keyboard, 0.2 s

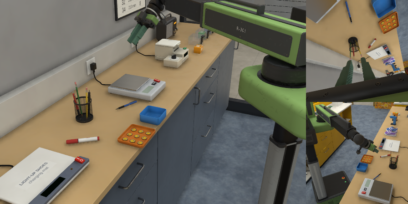R -96 458 1523, -54 70 -47, 65 0 -76, 24. Camera 785, 0 46 89, 100 0 0

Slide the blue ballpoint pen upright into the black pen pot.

> f22
